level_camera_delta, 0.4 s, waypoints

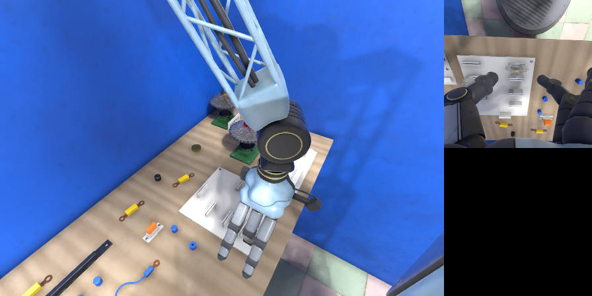R 90 498 296, -1 100 0, -56 -1 -83, 77, tips 0 -51 176, 30 125 157, 0 49 178, -30 125 157. Camera 597, -1 66 75, 100 1 0

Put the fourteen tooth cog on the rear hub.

R500564500501498500499t500500500i500499501m500500500r500500500
